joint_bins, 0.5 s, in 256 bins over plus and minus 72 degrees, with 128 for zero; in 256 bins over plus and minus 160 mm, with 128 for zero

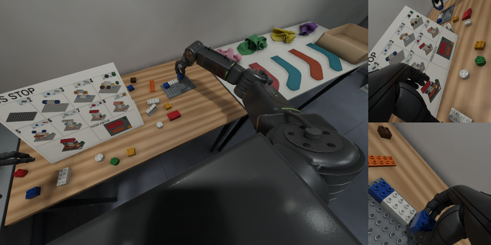R joints 61 40 -59 65 59 -55 12, 675 -287 70, -1 1 -100, 99 16 -1, 26, tips 13 20 104, 20 59 105, 6 59 105, -8 36 47, -18 35 43. L joints 127 110 -118 126 99 -68 -23, 360 372 191, 0 0 -100, -76 64 0, 81, tips 13 10 103, 18 -89 104, 3 -90 105, -11 -90 102, -24 -88 86. Torso joints 666. Base. Camera 113 -29 560, 45 -23 -86, -45 -90 0

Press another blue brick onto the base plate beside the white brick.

126 125 128 123 124 132 131 36 128 128 128 128 128 128 128 128 128 128 128 128 128 128 128 128 128 128 128 128 128 128 255 128 128 128 128 128 128 128 128 128 128 128 128 128 128 128 128 128 128 128
